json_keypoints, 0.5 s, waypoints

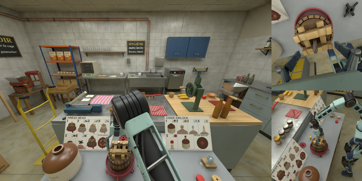R 447 254 202, -25 0 -97, -1 -100 0, 133. Base. Camera 13 135 817, 93 0 -37, 0 -100 0
{"arm": {"points": [477.0, 254.0, 318.7, 448.2, 330.8, 202.3, 446.0, 177.7, 202.6]}, "base": [0.0, 0.0, 0.000]}

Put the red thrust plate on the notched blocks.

{"arm": {"points": [565.7, 260.8, 343.1, 538.8, 314.6, 224.7, 552.7, 201.4, 225.0]}}
